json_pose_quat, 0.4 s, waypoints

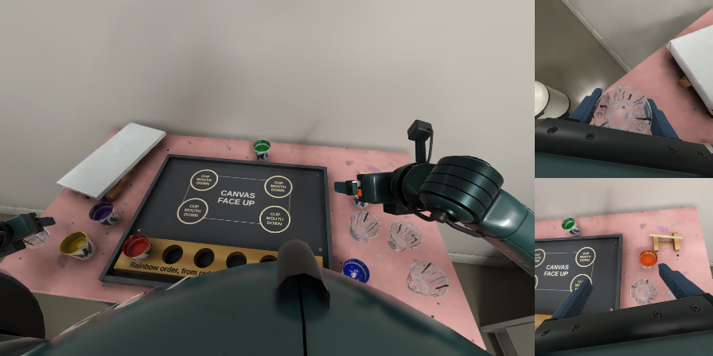R 421 -164 182, 63 13 -77, 20 -98 0, 110. L 319 628 26, 50 39 -77, 61 -79 -1, 71. Base. Head 6 50. Camera 106 8 554, 64 7 -77, 11 -99 0
{"right": {"position": [0.421, -0.164, 0.182], "rotation": [0.036, -0.935, -0.097, -0.340], "gripper": 0.110}, "left": {"position": [0.319, 0.628, 0.026], "rotation": [0.112, -0.891, -0.305, -0.317], "gripper": 0.071}, "base": [0.000, 0.000, 0.000], "head": [0.106, 0.872]}

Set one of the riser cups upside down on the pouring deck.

{"right": {"position": [0.422, -0.160, 0.185], "rotation": [0.053, -0.931, -0.095, -0.348], "gripper": 0.076}, "left": {"position": [0.319, 0.628, 0.034], "rotation": [0.110, -0.893, -0.300, -0.318], "gripper": 0.068}, "head": [0.104, 0.871]}
